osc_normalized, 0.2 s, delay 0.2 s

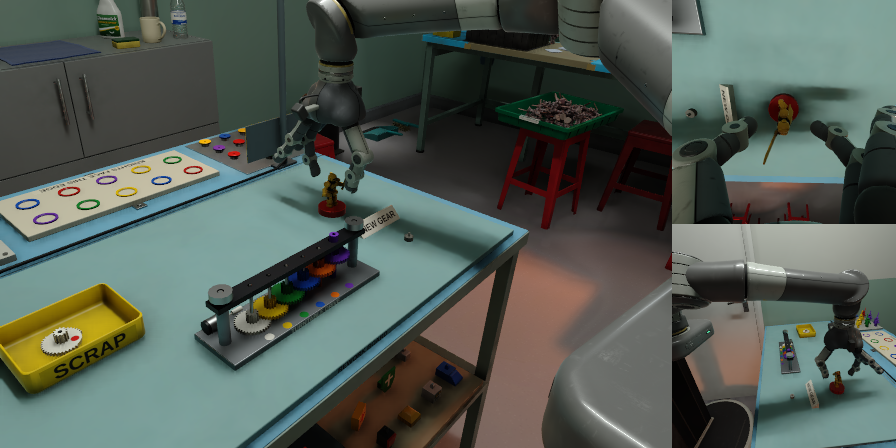R 751 -98 94, 1 0 -100, 99 16 1, 69, tips 0 -47 176, 30 117 164, 0 45 178, -30 125 157. Base. Camera 34 471 493, 68 -55 -49, -62 -79 3

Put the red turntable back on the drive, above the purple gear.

[-0.004, -0.003, -0.110, 0.000, 0.000, 0.000, 0.09, 0.000, 0.000, 0.000, 0.000, 0.000, 0.000, 0.000, 0.000, 0.000, 0.000, 0.000, 0.000, 0.000, 0.000, 0.000]
